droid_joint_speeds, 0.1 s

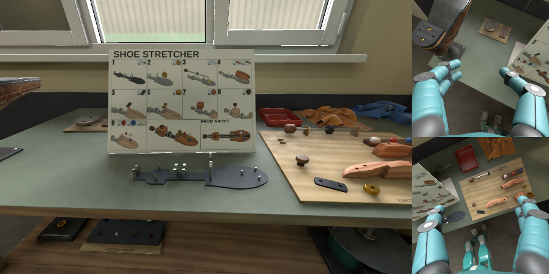R joints 86 89 -33 113 -89 107 -18, 457 -355 390, 39 -13 -91, -44 -90 -6, 126, tips 0 -75 146, 12 74 147, -12 74 147. L joints 60 87 -31 126 -117 84 -21, 507 349 260, 60 16 -78, 26 -97 0, 69, tips 0 44 145, 12 -43 147, -12 -43 147. Torso joints 458. Base. Head -7 28. Camera 197 -11 253, 88 -11 -46, -12 -99 0

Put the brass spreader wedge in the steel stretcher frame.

[0.37, -0.20, -0.75, 0.24, -0.38, 0.23, 1.04, 0.00, 0.000, 0.000, 0.000, 0.000, 0.000, 0.000, 0.000, 0.000, 0.000, -0.05, -0.06, -0.06, -0.03, -0.06, -0.02, -0.01, 0.45, 0.000, 0.000, 0.000, 0.000, 0.000, 0.000, 0.000, 0.000, 0.000, 0.017, 0.000, 0.000, 0.00, 0.00, 0.00]
